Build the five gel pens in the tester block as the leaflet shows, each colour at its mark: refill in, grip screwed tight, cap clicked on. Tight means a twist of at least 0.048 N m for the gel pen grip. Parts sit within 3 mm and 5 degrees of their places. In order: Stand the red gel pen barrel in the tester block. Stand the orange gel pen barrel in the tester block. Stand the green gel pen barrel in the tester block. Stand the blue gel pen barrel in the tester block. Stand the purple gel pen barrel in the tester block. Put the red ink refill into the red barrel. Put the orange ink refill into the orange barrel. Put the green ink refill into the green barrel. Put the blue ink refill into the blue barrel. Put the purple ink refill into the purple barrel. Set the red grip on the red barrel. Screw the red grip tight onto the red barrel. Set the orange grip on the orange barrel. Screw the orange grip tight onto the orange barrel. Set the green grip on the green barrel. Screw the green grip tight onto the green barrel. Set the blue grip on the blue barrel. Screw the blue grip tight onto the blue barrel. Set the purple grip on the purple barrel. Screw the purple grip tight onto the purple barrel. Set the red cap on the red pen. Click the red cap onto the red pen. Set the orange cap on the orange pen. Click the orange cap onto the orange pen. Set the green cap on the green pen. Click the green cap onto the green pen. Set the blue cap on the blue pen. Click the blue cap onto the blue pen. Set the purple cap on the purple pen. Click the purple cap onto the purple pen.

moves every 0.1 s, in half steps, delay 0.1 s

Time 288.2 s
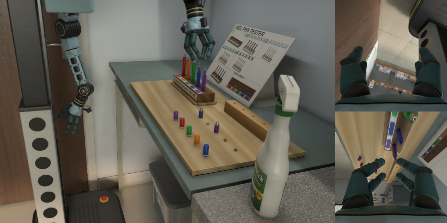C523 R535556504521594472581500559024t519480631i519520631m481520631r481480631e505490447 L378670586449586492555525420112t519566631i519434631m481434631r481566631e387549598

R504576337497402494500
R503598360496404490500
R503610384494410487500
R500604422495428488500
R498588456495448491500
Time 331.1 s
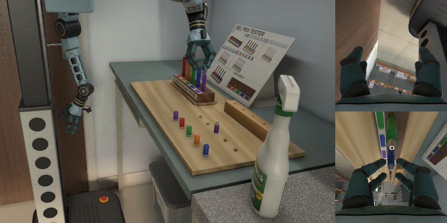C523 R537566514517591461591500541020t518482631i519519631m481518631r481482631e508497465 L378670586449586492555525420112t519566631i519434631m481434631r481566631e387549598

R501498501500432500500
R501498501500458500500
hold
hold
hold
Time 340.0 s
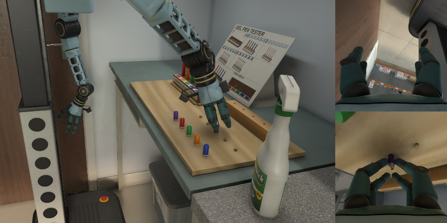C523 R546591441542591492519500598012t519487631i519515631m481508631r481491631e475493412 L378670586449586492555525420112t519566631i519434631m481434631r481566631e387549598

Ri500497499m500498499r500501499
Rt500504499i500492498m500494497r500505497
Rt500507497i500487495m500490494r500510494
Rt500509497i500487495m500488494r500512494
hold
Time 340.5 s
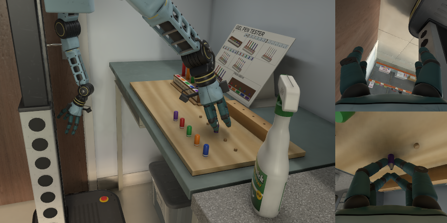C523 R546591441542591492519500598009t519488631i519513631m481505630r481494630e475493412 L378670586449586492555525420112t519566631i519434631m481434631r481566631e387549598

hold
R499488501
R497472506499498501500
R497448532498478504500
R495428566498456510500
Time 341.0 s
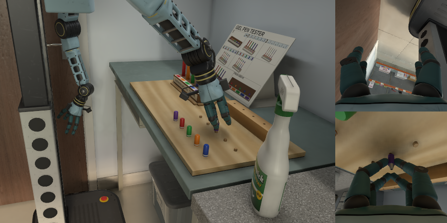C523 R546589442541591492518500598009t519488631i519513631m481505630r481494630e475492411 L378670586449586492555525420112t519566631i519434631m481434631r481566631e387549598

R490412606498432513500
R490404635498414513500
R488404654499404511500e528486513
R487406665502400509500e543486523
R487408668504398504500
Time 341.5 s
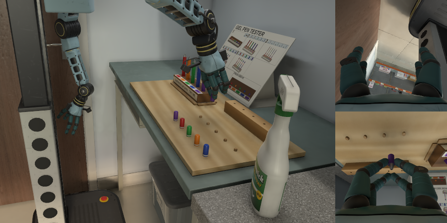C523 R545572465534594510468501595009t519488631i519513631m481505630r481494630e475489411 L378670586449586492555525420112t519566631i519434631m481434631r481566631e387549598

R487412671507398499500
R486420669509400495500
R485430662512406492500
R488456632512424492500
R489482599510446493500
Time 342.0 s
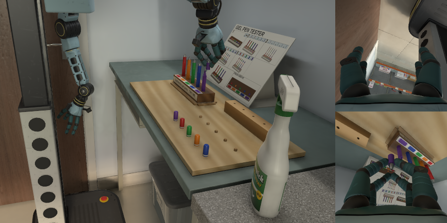C523 R542556499520592533415499553009t519488631i519513631m481505630r481494630e486487419 L378670586449586492555525420112t519566631i519434631m481434631r481566631e387549598

R493498558506468495500
hold
hold
R497500503
hold
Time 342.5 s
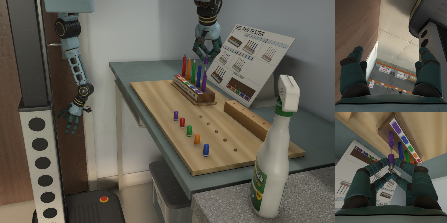C523 R541555509515591539407500536009t519488631i519513631m481505630r481494630e492488425 L378670586449586492555525420112t519566631i519434631m481434631r481566631e387549598

hold
R499512501
R497524500
R497538500e505504506
R497544500
R497542500
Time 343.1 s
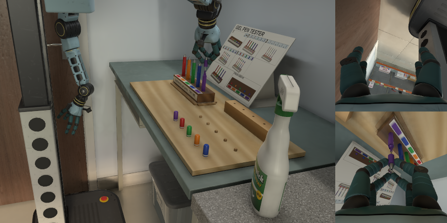C523 R541558509515591539407500536009t519488631i519513631m481505630r481494630e492489425 L378670586449586492555525420112t519566631i519434631m481434631r481566631e387549598

R497534500
R497522500
hold
hold
hold
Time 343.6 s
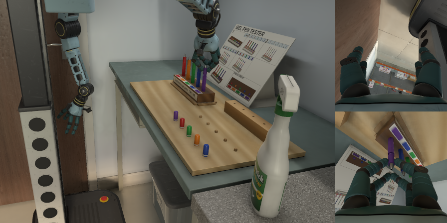C523 R541565509515591539407500536009t519488631i519513631m481505630r481494630e493490426 L378670586449586492555525420112t519566631i519434631m481434631r481566631e387549598

hold
hold
hold
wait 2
R499500499500528500500
R502500496500558500500
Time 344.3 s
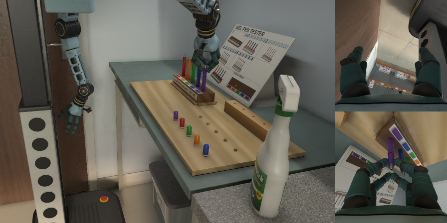C523 R541565509515591539407500537009t519488631i519513631m481505630r481494630e493490426 L378670586449586492555525420112t519566631i519434631m481434631r481566631e387549598

R503500494500598500500
R503500492500626500500
R503500492501646499500
R505500490502656496500e538520557
R503500489500660494500e547520576
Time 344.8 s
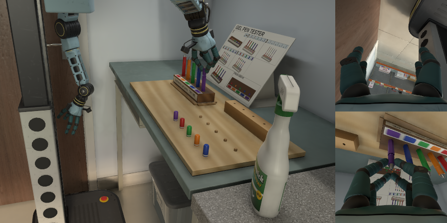C523 R542565507536591518457500590009t519488631i519513631m481505630r481494630e496493430 L378670586449586492555525420112t519566631i519434631m481434631r481566631e387549598

R501500489499660496500e548522586
R495500488500660497500e543528593
R492500488499660499500e536528591
R488500489499660499500e529528589
R485500492497660500500
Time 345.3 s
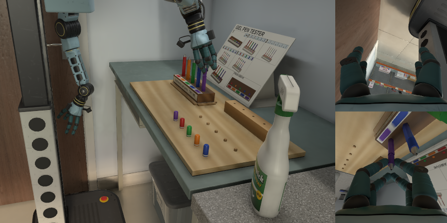C523 R543565504535591479553499585009t519488631i519513631m481505630r481494630e503496444 L378670586449586492555525420112t519566631i519434631m481434631r481566631e387549598

R483500496497658500500
R482500498497658500500
R483500502497658500500e504524553
R483500502499658501500e504512537
R484500506499658501500e502504520
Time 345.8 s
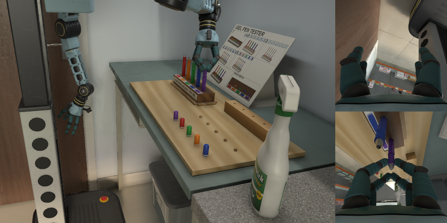C523 R539565502496591458599500490009t519488631i519513631m481505630r481494630e506502458 L378670586449586492555525420112t519566631i519434631m481434631r481566631e387549598

R487500509500658500500e497506500
R490500509500658500500e494512481
R492500510500654500500e489514461
R494500508500632503500
R497500508501598501500t500506497i500491497m500492496r500508496
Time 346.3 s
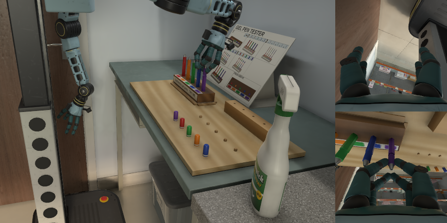C523 R536565505460591489526500403009t519488631i519513631m481505630r481494630e505504456 L378670586449586492555525420112t519566631i519434631m481434631r481566631e387549598

R497500503501538501500t500502499i500497499m500497499r500503499
R497500497500480500500t500499500i500501500m500501500r500499500
R499500493500424500500t500497500i500503500m500503500r500497500
R502500493500388500500t500495500i500505500m500505500r500495500
R505498493500368500500t500494500i500506500m500510500r500492500
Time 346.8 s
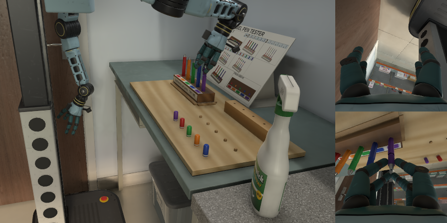C523 R536565505458591494513500401012t519486631i519515631m481507631r481492630e505505455 L378670586449586492555525420112t519566631i519434631m481434631r481566631e387549598

R506498495500358500500t500497500i500503500r500492500e512480535
R507496493499356499500i500501500m500507500r500494500e510474518
R506498495499356499500i500499500
R507498496497356500500r500498501
R509498498499356501500
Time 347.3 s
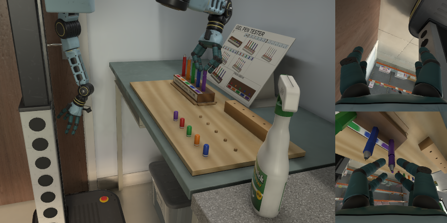C523 R538565503481591463589500455021t519482631i519519631m481517631r481483630e507501461 L377670586449586492555525420112t519566631i519434631m481434631r481566631e387549598

R507498499499356501500
R506498500499356501500e494474449
R504500502500356500500
R504500504500356500500
R503500506500356500500
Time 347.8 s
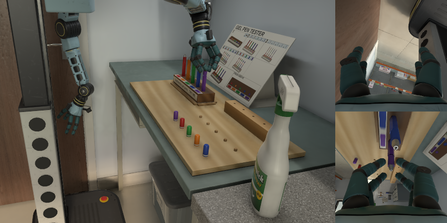C523 R541565503523591464585500552020t519482631i519518631m481518631r481482631e506497452 L378670586449586492555525420112t519566631i519434631m481434631r481566631e387549598

R501498507500356500500e469474418
R500498508499356501500
R498498510500356500500
R498498510500356500500
R498498510501356499500
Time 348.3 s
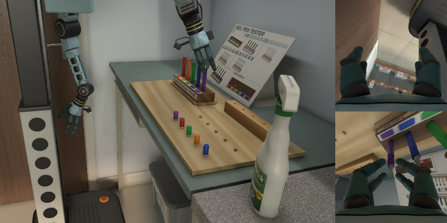C523 R542565506542591500500500600020t519482631i519518631m481518631r481482631e500492436 L378670586449586492555525420112t519566631i519434631m481434631r481566631e387549598

R497498508501356499500e467478452
R497498511501360499500
R498494510504382499500
R497494508504410499500t500504500i500495500m500496500r500505500
R498496504503448500500
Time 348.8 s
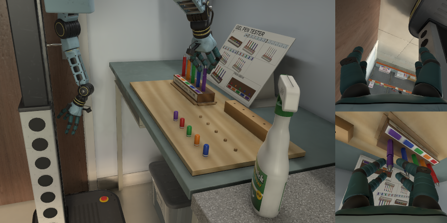C523 R541566508523591534417500556020t519482631i519518631m481518631r481482631e494489427 L378670586449586492555525420112t519566631i519434631m481434631r481566631e387549598

Rt500504501r500505500
R497498500500494500500t500504500i500495500m500496500r500505500
Rt500499500i500499500r500505500
Rt500499500m500496501r500505500
Rm500496501r500505500
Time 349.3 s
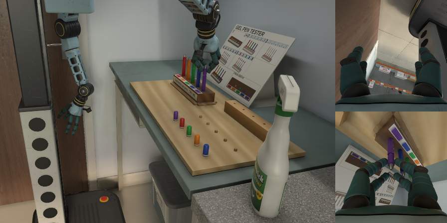C523 R541565509515591540407500536012t519486631i519514632m481512631r481489631e494489427 L378670586449586492555525420112t519566631i519434631m481434631r481566631e387549598

Rm500496501r500505500
Rm500495500r500504500
R500498500500514500500t500503499i500497499m500497499r500502499
R500498497500540500500t500506498i500492497m500493496r500507496
R503500494500576500500t500509497i500487495m500489494r500511494
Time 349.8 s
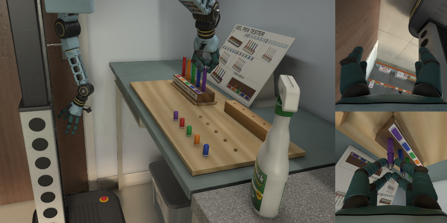C523 R541565509516591539407500538013t519485631i519514631m481508632r481494632e494489427 L378670586449586492555525420112t519566631i519434631m481434631r481566631e387549598

R503500492500612500500t500508497i500486495m500488494r500512494
R505498490500638500500t500508497i500487495r500512494
R505498490500652497500e533510546
R503498489500658497500e543514566
R501498489499660496500t500508497e548520583
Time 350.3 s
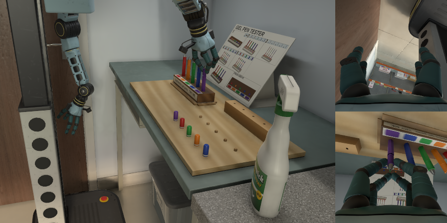C523 R543566507537591518457500590009t519487631i519512631m481507631r481495630e496490430 L377670586449586492555525420112t519566631i519434631m481434631r481566631e387549598

R498498489499660496500e546522590
R494498487497660497500e541524593
R489498488499660499500e534524591
R486498491499660499500
R483498493497658500500
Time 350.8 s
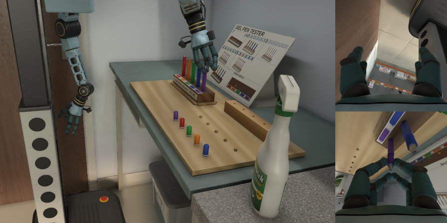C523 R543566503533591474562500578009t519487631i519512631m481507631r481495630e504494447 L378670586449586492555525420112t519566631i519434631m481434631r481566631e387549598

R482498495497658500500
R480498499500658500500e507528556
R481498503500658500500e504524543
R483498505500656500500e500518524
R484498506499656501500
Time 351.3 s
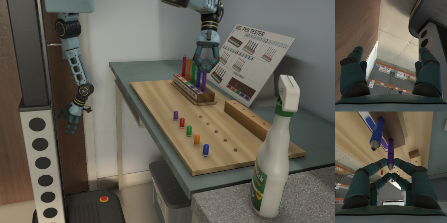C523 R539565502490591459597500478009t519487631i519512631m481507631r481495630e507500459 L378670586449586492555525420112t519566631i519434631m481434631r481566631e387549598

R487498509500656500500
R491498511500658500500
R492500510499644501500
R495500507499618501500
R497498506499568501500t500504498i500494497m500494497r500506497
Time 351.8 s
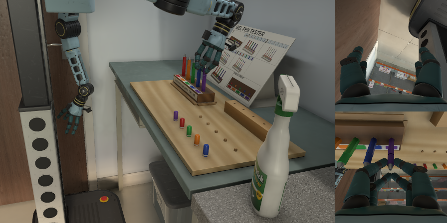C523 R536565505459591490525500403009t519487631i519512631m481507631r481495630e505505457 L378670586449586492555525420112t519566631i519434631m481434631r481566631e387549598

R499498501500508500500t500500501i500501500m500499500r500501500e501494499
R500498497500450500500t500498500i500502500m500502500r500498500
R502498493500404500500t500496500i500504500m500504500r500496500
R505498493500376500500t500494500i500505500m500509500r500489500
R505498493500362500500t500495500i500505500
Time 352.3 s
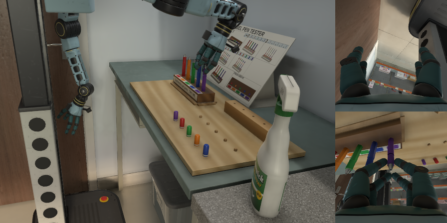C523 R536565505458591491521500402014t519484631i519514631m481509631r481493631e505504457 L378670586449586492555525420112t519566631i519434631m481434631r481566631e387549598

R506498495499356499500t500499500i500502500m500507500r500492500e510480526
R506498495499356499500r500496500e507478507
R507498493499356499500t500502500e506478495
R507498496499356501500e501478477
R507498499499356501500r500499500e499478466
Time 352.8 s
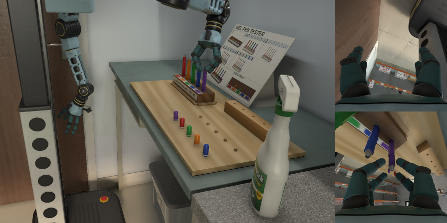C523 R539565503485591461593500464021t519481631i519518631m481518631r481483631e507501461 L377670586449586492555525420112t519566631i519434631m481434631r481566631e387549598

R506498500499356501500
R504498502499356501500
R506498503500356500500e485474433
R504500504500356500500
R503500506500356500500
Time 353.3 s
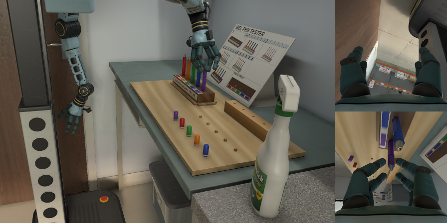C523 R541565503526591466580500561020t519482631i519518631m481518631r481482631e506496451 L377670586449586492555525420112t519566631i519434631m481434631r481566631e387549598

R500500508500356500500
R498498510500356500500e460476417
R498498510500356500500e459474424
R497498508500356500500
R498498510501356499500
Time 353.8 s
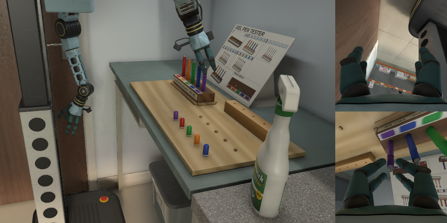C523 R542566506542591504490500600020t519482631i519518631m481518631r481482631e499491434 L378670586449586492555525420112t519566631i519434631m481434631r481566631e387549598

R497496511503356500500
R498496510504370499500
R497494508504394499500
R498496507503428497500t500505500i500495500m500496500r500505500
R498496504501464499500
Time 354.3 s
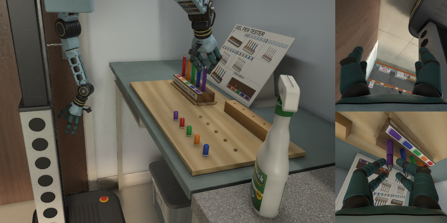C523 R541566509521591536413500550020t519482631i519518631m481518631r481482631e494489427 L378670586449586492555525420112t519566631i519434631m481434631r481566631e388549598

Rt500505500m500496500
R497498500t500503500m500496500r500505500
Rt500500499i500501500m500496500r500505500
Rm500496500
Rm500496500r500505500
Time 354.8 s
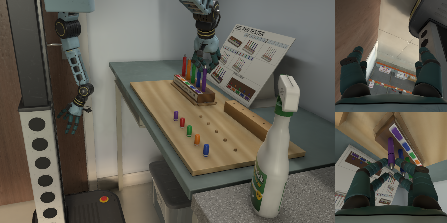C523 R541565509515591540407500536013t519486631i519515631m481513631r481489631e494489427 L378670586449586492555525420112t519566631i519434631m481434631r481566631e387549598

Rm500496500r500505500
R497498500500506500500t500499500m500496500r500505500
R499498499500528500500m500495500
R502498496500558500500t500501500i500497499m500499499r500502499e501496501
R505500493500596500500t500504499i500492497m500494497r500507497
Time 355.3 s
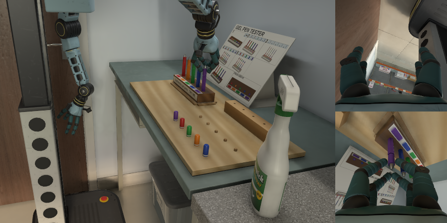C523 R541566509517591539408500540015t519485631i519516631m481508631r481494631e494489427 L378670586449586492555525420112t519566631i519434631m481434631r481566631e387549598

R506498492500626500500t500504501i500495500m500496500r500502500
R505498490500646500500t500499500i500499500m500498499r500502499
R503498489500654497500t500503498i500495498m500493497r500507497e540514559
R502498487499658496500t500507497i500490496m500489494r500512494e546516575
R499498487499660496500t500508497i500489495m500487494r500514493e547520584
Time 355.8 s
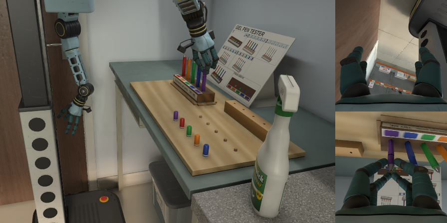C523 R543566506538591514468500595011t518486631i519513631m481507631r481494631e497490431 L378670586449586492555525420112t519566631i519434631m481434631r481566631e387549598

R495496488499660496500i500489495m500487494e543524593
R492498488499660499500t500507497i500488495e536526591
R488498489499660499500i500489496e529526589
R485498492497660500500e521528583
R482498495497658500500e515528573
